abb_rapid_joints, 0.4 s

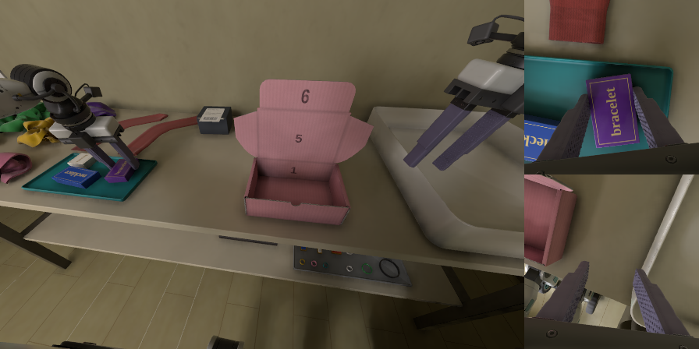R joints 114 51 -93 86 -67 101 -154, 482 -274 162, -1 17 -99, 20 -96 -17, 60. L joints 105 71 -103 82 -90 81 -155, 515 506 25, 20 5 -98, 24 -97 0, 57. Torso joints 195. Base. Head 9 43. Camera 152 12 389, 72 11 -68, 15 -99 0
T_ROB_R: MoveAbsJ [114.5,51.2,-93.4,85.5,-67.3,101.2,-153.7], vmax, fine, tool0;
T_ROB_R: g_MoveTo 60.5;
T_ROB_L: MoveAbsJ [105.3,71.5,-103.2,82.5,-90.4,80.9,-155.4], vmax, fine, tool0;
T_ROB_L: g_MoveTo 56.7;
Set_torso [195.1];
Set_base [0.0,0.0,0.0];
Set_head [8.6,43.1];

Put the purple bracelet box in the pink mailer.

T_ROB_L: MoveAbsJ [106.8,71.2,-102.2,82.0,-90.2,83.3,-155.7], vmax, fine, tool0;
T_ROB_L: g_MoveTo 51.6;
Set_base [0.0,0.1,0.0];
